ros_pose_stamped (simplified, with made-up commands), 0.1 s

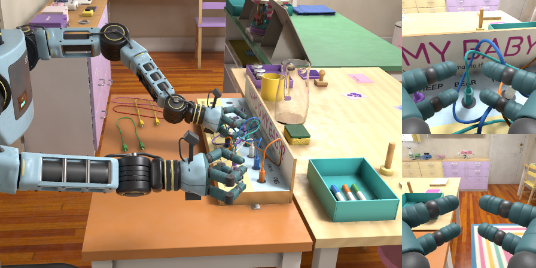R 643 -459 226, 100 0 0, 0 -100 1, 19, tips 19 -18 109, 19 18 109, -19 18 109, -19 -18 109. L 738 33 104, 97 -16 -20, -16 -99 0, 24, tips 19 20 109, 19 -20 109, -19 -20 109, -19 20 109. Base. Camera 461 -1283 696, 9 90 -42, 100 -9 2
right_pose: {position: {x: 0.6427, y: -0.4587, z: 0.2256}, orientation: {x: 0.706, y: 0.001, z: 0.708, w: 0.003}}
right_gripper: {position: 0.0190}
right_thumb: {thumb_x: 0.0186, thumb_y: -0.0176, thumb_z: 0.1095}
right_index: {index_x: 0.0186, index_y: 0.0176, index_z: 0.1090}
right_middle: {middle_x: -0.0186, middle_y: 0.0178, middle_z: 0.1091}
right_ring: {ring_x: -0.0186, ring_y: -0.0179, ring_z: 0.1091}
left_pose: {position: {x: 0.7379, y: 0.0331, z: 0.1040}, orientation: {x: 0.771, y: -0.063, z: 0.631, w: 0.049}}
left_gripper: {position: 0.0237}
left_thumb: {thumb_x: 0.0185, thumb_y: 0.0202, thumb_z: 0.1088}
left_index: {index_x: 0.0186, index_y: -0.0197, index_z: 0.1090}
left_middle: {middle_x: -0.0186, middle_y: -0.0200, middle_z: 0.1091}
left_ring: {ring_x: -0.0186, ring_y: 0.0202, ring_z: 0.1090}
base: {forward: 0.0000, left: 0.0000, turn_left: 0.000}

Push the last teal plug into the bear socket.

right_pose: {position: {x: 0.6428, y: -0.4588, z: 0.2252}, orientation: {x: 0.706, y: 0.001, z: 0.708, w: 0.003}}
right_gripper: {position: 0.0187}
right_index: {index_x: 0.0186, index_y: 0.0174, index_z: 0.1089}
right_middle: {middle_x: -0.0186, middle_y: 0.0180, middle_z: 0.1091}
right_ring: {ring_x: -0.0186, ring_y: -0.0186, ring_z: 0.1094}
left_pose: {position: {x: 0.7294, y: 0.0352, z: 0.1342}, orientation: {x: 0.779, y: -0.033, z: 0.623, w: 0.058}}
left_gripper: {position: 0.0198}
left_thumb: {thumb_x: 0.0185, thumb_y: 0.0177, thumb_z: 0.1078}
left_index: {index_x: 0.0186, index_y: -0.0157, index_z: 0.1070}
left_middle: {middle_x: -0.0186, middle_y: -0.0155, middle_z: 0.1071}
left_ring: {ring_x: -0.0186, ring_y: 0.0167, ring_z: 0.1070}
